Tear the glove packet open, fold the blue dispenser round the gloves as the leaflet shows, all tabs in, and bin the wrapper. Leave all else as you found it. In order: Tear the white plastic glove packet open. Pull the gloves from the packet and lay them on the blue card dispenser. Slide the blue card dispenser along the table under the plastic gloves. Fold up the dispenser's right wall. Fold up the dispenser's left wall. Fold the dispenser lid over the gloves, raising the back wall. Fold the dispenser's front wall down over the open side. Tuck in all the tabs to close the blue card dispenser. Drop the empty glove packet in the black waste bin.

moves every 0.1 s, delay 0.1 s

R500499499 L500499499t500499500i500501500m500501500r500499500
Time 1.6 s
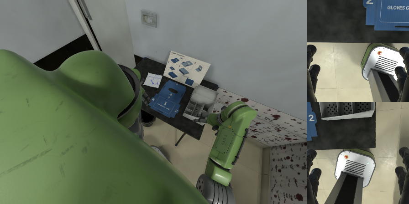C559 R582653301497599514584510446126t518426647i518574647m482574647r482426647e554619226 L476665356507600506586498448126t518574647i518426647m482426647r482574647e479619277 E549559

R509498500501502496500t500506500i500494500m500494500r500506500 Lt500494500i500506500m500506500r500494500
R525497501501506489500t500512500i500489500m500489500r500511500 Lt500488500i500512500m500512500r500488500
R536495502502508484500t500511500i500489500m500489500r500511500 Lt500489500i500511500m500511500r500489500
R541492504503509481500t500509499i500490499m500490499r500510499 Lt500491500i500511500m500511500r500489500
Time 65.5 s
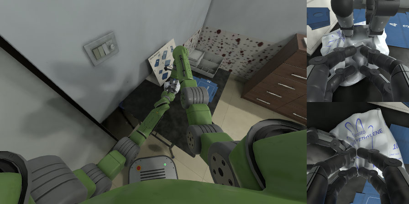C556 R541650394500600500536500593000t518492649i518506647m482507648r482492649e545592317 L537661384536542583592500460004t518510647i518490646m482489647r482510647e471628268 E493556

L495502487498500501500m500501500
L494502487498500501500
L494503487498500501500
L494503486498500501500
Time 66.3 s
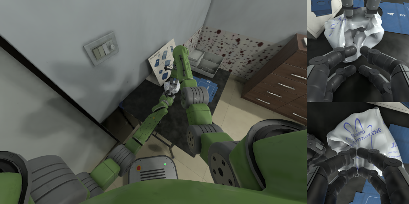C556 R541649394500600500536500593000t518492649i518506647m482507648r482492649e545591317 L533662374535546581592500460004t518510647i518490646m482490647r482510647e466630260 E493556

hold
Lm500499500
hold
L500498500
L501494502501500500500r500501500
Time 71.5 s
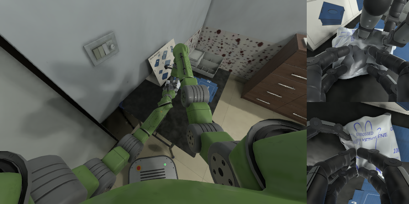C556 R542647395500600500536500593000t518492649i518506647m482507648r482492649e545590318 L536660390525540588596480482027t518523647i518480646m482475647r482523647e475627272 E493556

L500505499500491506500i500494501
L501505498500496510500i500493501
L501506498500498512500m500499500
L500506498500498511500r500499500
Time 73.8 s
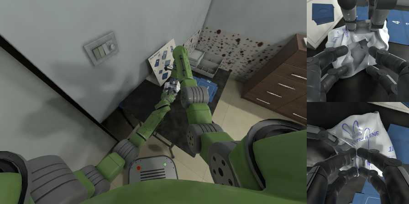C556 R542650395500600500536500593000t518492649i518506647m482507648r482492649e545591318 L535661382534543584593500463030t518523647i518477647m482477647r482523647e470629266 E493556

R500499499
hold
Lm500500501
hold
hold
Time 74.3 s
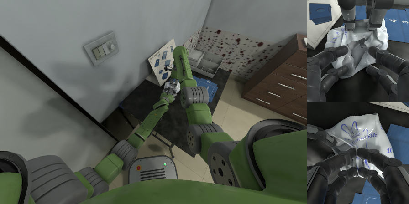C556 R542650395500600500536500593000t518492649i518506647m482507648r482492649e545592317 L535661381536543583592500460030t518523647i518477647m482477646r482523647e469629265 E493556

hold
L499498498499498500500t500496500i500503500m500502501r500496500
L499493498499496500500t500494498i500508498m500507498r500492498
L499489499500495500500t500485495i500522492m500521492r500478492
L498487500500495500500t500478490i500531485m500531485r500469485
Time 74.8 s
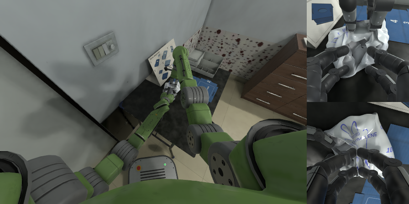C556 R542650395500600500536500593000t518492649i518506647m482507648r482492649e545592317 L535660381533544583593500463024t518520646i518480646m482480647r482519647e469628265 E493556

L499490503500493500500t500504502i500495502m500495502r500506502
L499494504500493500500
Lm500488505
Li500493502
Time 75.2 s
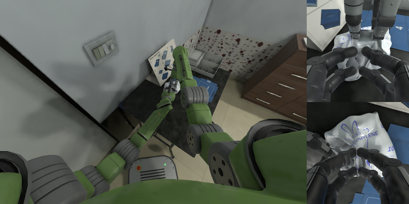C556 R542650395500600500536500593000t518492649i518506647m482507648r482492649e545592317 L534656382526544586596500472012t518516645i518488644m482487645r482513645e472627266 E493556

hold
hold
L499498500500499500500
L499498502500497500500
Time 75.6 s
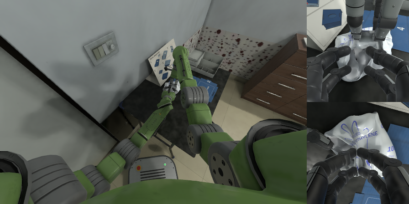C556 R542650395500600500536500593000t518492649i518506647m482507648r482492649e545592317 L534656382525544586596500472022t518519647i518481646m482482647r482519646e472627266 E493556

L500498505500494500500
L501498506501492500500
L500499504
L499499501500498500500
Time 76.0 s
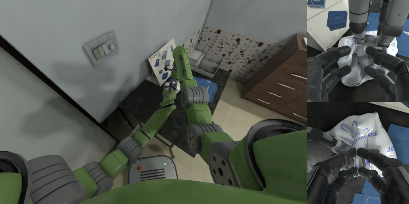C556 R542650395500600500536500593000t518492649i518506647m482507648r482492649e545592317 L534655385517543588598500481022t518519647i518481646m482481647r482519646e475626268 E493556

hold
hold
hold
hold
L501502501
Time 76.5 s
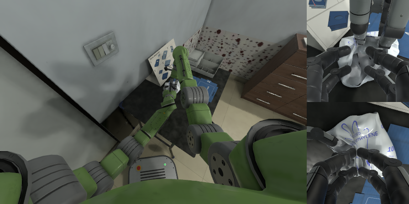C556 R542650395500600500536500593000t518492649i518506647m482507648r482492649e545592317 L534655385516544588598500482022t518519647i518481646m482481647r482519646e475626269 E493556

L503504503
L503505503
L502506502
L501506501
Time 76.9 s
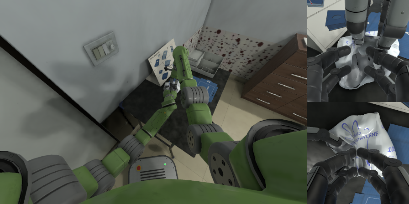C556 R542650395500600500536500593000t518492649i518506647m482507648r482492649e545592317 L535657386516544588598500482022t518519647i518481646m482481647r482519646e477626270 E493556

L500506501500500501500
L500508500
L500507500501500501500
L499505499
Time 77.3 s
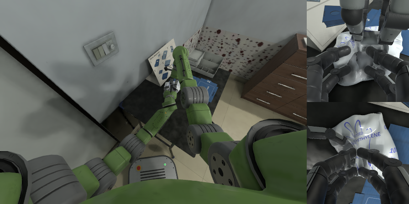C556 R542650395500600500536500593000t518492649i518506647m482507648r482492649e545592317 L536660387516544589598501482022t518519647i518481646m482482647r482519646e478626272 E493556

L499504498m500499500
Lr500501501
hold
hold
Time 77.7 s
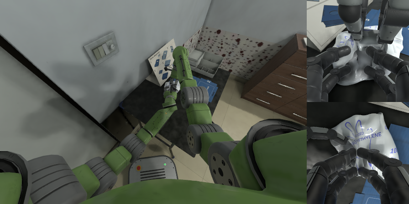C556 R542650395500600500536500593000t518492649i518506647m482507648r482492649e545592317 L536661388516543589598502482022t518519647i518481646m482481646r482518646e478626272 E493556

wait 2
Lt500495500i500504500m500504500r500496500
hold
Lt500495500i500504500m500505500r500495500
Lt500495500i500504500m500505500r500495500
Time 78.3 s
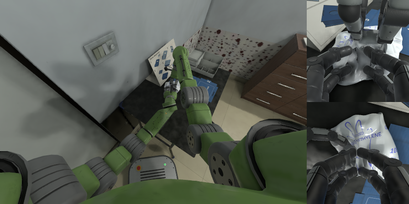C556 R542650395500600500536500593000t518492649i518506647m482507648r482492649e545592318 L536661388516543589598501482015t518515647i518484646m482483647r482517647e478626272 E493556

Lt500495500i500504500m500505500r500495500
Lt500495500i500504500m500506500r500494500
Lt500495500i500504500m500506499r500493499
Lt500495500i500504500m500507499r500493499
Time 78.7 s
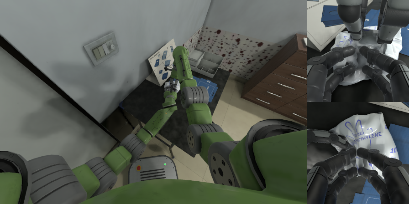C556 R542650395500600500536500593000t518492649i518506647m482507648r482492649e545592318 L536661388516543589598501482004t518508647i518489646m482487648r482515648e478626272 E493556

Lt500495500i500504500m500507499r500497499
Lt500495500i500505500m500507499r500498499
Lt500495500i500505500m500502499
Li500506500
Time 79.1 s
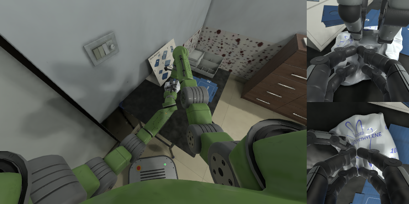C556 R542650395500600500536500593000t518492649i518506647m482507648r482492649e545592318 L536661388516543589598501482000t518504648i518491648m482489648r482514648e478626272 E493556

Li500508499
Lt500496498i500507498m500503499r500497499
Lt500490495i500513494m500512496r500489496
Lt500482490i500524486m500523489r500477489
Lt500474484i500534477m500533480r500467481
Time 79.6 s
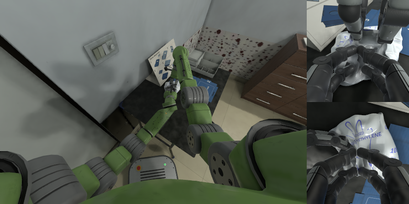C556 R542650395500600500536500593000t518492649i518506647m482507648r482492649e545592318 L536661388516543589598501482000t518504648i518492649m482489647r482513647e478626272 E493556

Lt500473482i500537474m500534477r500466479
Lm500533479
Lt500474483m500532479r500469481
hold
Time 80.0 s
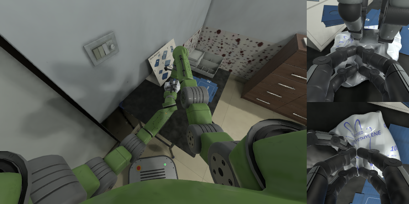C556 R542650395500600500536500593000t518492649i518506647m482507648r482492649e545592318 L536661388516543589598502482000t518502647i518493648m482493646r482509645e478626272 E493556

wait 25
L498503498499501500500
L497499496499502500500
L496494493498503499500
L496490492498504499500
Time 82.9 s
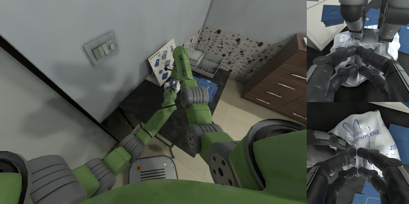C556 R542650395500600500536500593000t518492649i518506647m482507648r482492649e545592317 L535660387518544588598502480000t518502647i518493648m482493646r482509645e477626271 E493556

L497487491499504499500
L497487490499504500500
L496489489499505500500
L495490488499505500500
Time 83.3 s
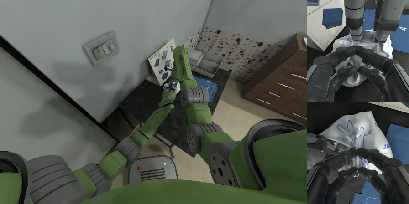C556 R542650395500600500536500593000t518492649i518506647m482507648r482492649e545592317 L534656383523546586596500473000t518502647i518493648m482493646r482509645e473626268 E493556

L495491487498505500500
L495491486498505500500
L494492486498505501500
L495492486498506501500
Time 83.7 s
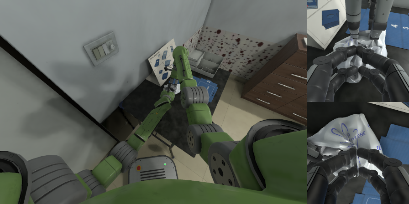C556 R541650394500600500536500593000t518492649i518506647m482507648r482492649e545592317 L532651377531548582594500465000t518502647i518493648m482493645r482509645e468627262 E493556

L495492486498505501500
L497495491499503500500
hold
hold
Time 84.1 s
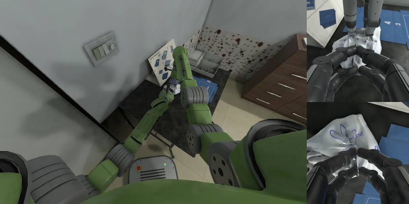C556 R542650395500600500536500593000t518492649i518506647m482507648r482492649e545592317 L532649373535549580592500460000t518502647i518493648m482494645r482509645e466627260 E493556

hold
hold
hold
hold
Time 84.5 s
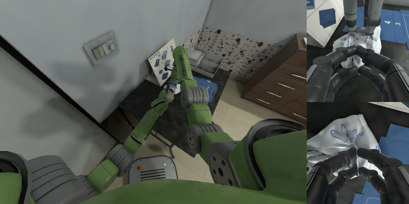C556 R542650395500600500536500593000t518492649i518506647m482507648r482492649e545592317 L531650373535550580592500460000t518502647i518493648m482494645r482509645e466627260 E493556

hold
L499499499
hold
hold
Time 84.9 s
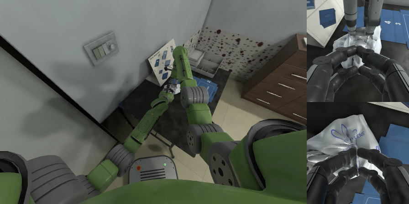C556 R542650395500600500536500593000t518492649i518506647m482507648r482492649e545592317 L531650373535550580592500460000t518502647i518493648m482494645r482509645e466627260 E493556

hold
hold
hold
hold
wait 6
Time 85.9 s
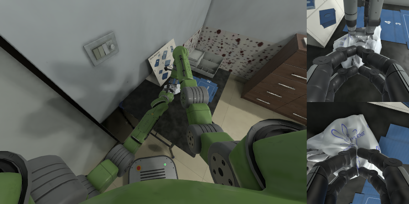C556 R542650395500600500536500593000t518492649i518506647m482507648r482492649e545592317 L531650373535550580592500460000t518502647i518493648m482494645r482509645e466627260 E493556

hold
hold
hold
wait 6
L498498495
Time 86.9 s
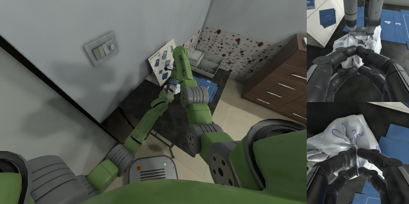C556 R542650395500600500536500593000t518492649i518506647m482507648r482492649e545592317 L531650373535550580592500460000t518502647i518493648m482494645r482509645e466627260 E493556

L497496491
L496495490499500501500
L496496490
L497496490
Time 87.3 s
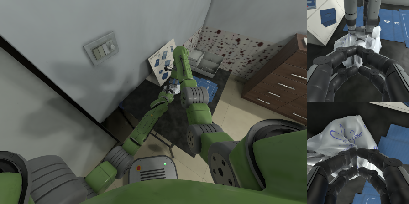C556 R542650394500600500536500593000t518492649i518506647m482507648r482492649e545592317 L530648371534550579592500460000t518502647i518493648m482494645r482509645e465627258 E493556

L497496490
L496495490499500500500
L496497490m500527482
L498495491499500500500r500473483
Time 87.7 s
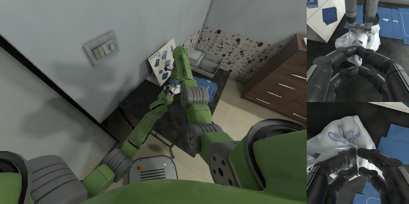C556 R542650395500600500536500593000t518492649i518506647m482507648r482492649e545592317 L529647367534551579592500460000t518502647i518493648m482497644r482505644e463627255 E493556

L497497491
L497495491
L497496491t500491494i500519490m500511495r500490495
L498497494500500501500t500496496i500512494m500504498r500496498
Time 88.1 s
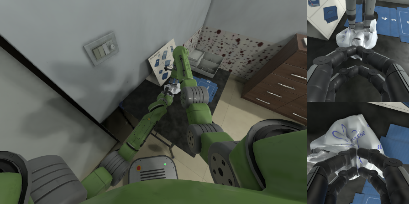C556 R542650395500600500536500593000t518492649i518506647m482507648r482492649e545591317 L528645363534552578592499460000t518502647i518493648m482497644r482506644e461627253 E493556

Lt500499498i500507497m500499500r500501500
Lt500498498i500505497m500498500r500501500
Lt500498498
hold
Li500504498m500501499
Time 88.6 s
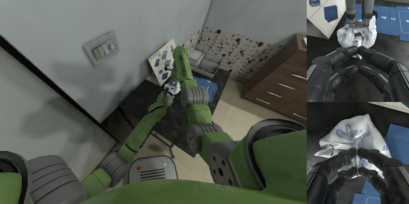C556 R542650395500600500536500593000t518492649i518506647m482507648r482492649e545592317 L527645362534552578592500460000t518506646i518494647m482494645r482509645e461627252 E493556

L500500500t500498498i500503498
L502503502500499499500t500504500i500497500m500495501r500504501
L504506504501499499500t500515500i500486500m500486502r500512501
L504507505502499499500t500520501i500480501m500482502r500516502
L504507505m500486501r500513501
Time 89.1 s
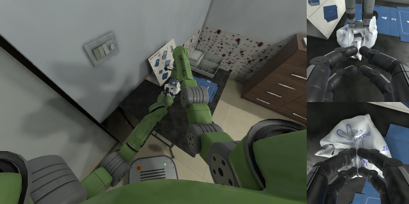C556 R542650395500600500536500593000t518492649i518506647m482507648r482492649e545592317 L529646363533552579592500461007t518512646i518490646m482489646r482513646e462627253 E493556

L504508505501499500500t500507500i500491500m500492500r500507500
L504507505502498500500
L504507504502498499500t500499500
L504507504502499499500t500499500
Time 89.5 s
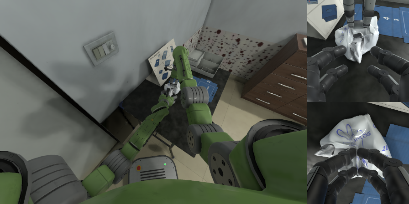C556 R542650395500600500536500593000t518492649i518506647m482507648r482492649e545592317 L530650366532550581593500463037t518527646i518474647m482475647r482525647e463628255 E493556

L504507505502499499500i500501500
L504506505
L502503502t500499500
Li500501500
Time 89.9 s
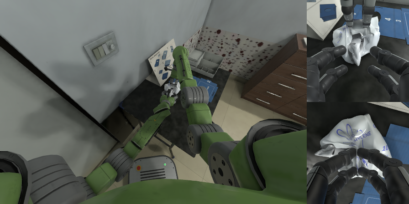C556 R542650395500600500536500593000t518492649i518506647m482507648r482492649e545592317 L533653369531547582594500465036t518526646i518474647m482475646r482526646e465629256 E493556

hold
hold
hold
L500500500i500501500
L502502505501499500500t500495500i500505500m500505500r500495500
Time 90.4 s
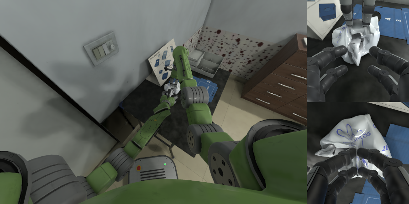C556 R542650395500600500536500593000t518492649i518506647m482507648r482492649e545592317 L533654369531547582594500465034t518525646i518475647m482475646r482526646e465629256 E493556

L504504510501498499500
L506505512501498499500
L505505512501498500500t500495499i500509498m500508498r500492498
L504504511501498500500t500499500i500501500m500501500r500499500
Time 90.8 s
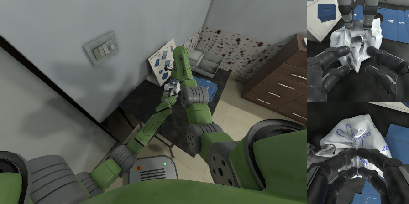C556 R542650395500600500536500593000t518492649i518506647m482507648r482492649e545592317 L535656373529546584594500467024t518520646i518480647m482479646r482521646e468629260 E493556

L504502510t500501500
L503502509501499500500
L502502508500498500500
L501501504500499500500
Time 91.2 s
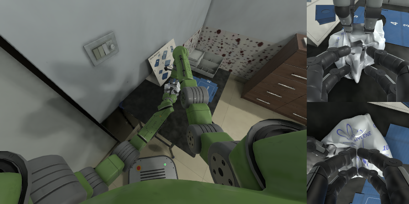C556 R542650395500600500536500593000t518492649i518506647m482507648r482492649e545592317 L537657379527545585595500470024t518520646i518481647m482480646r482520646e472628265 E493556

hold
L499499499
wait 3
Lt500496500i500505500m500504500r500496500
L499498499
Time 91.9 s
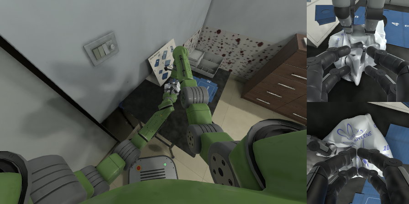C556 R542650395500600500536500593000t518492649i518506647m482507648r482492649e545592317 L537658379527545585595500470023t518520646i518481647m482480646r482520646e472627265 E493556

Lt500496500i500505500m500505500r500495500
Lt500496500i500505500m500505500r500495500
Lt500496500i500505500m500505500r500495500
Lt500496500i500505500m500505500r500495500
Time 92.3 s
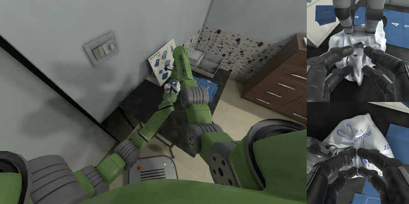C556 R542650395500600500536500593000t518492649i518506647m482507648r482492649e545592317 L537657379527545585595500470013t518515646i518486647m482485647r482515646e472627265 E493556

Lt500496500i500505500m500505500r500495500
Lt500496501i500505500m500506500r500494500
Lt500496500i500505500m500507499r500493499
Lt500495500i500506500m500508499r500492499
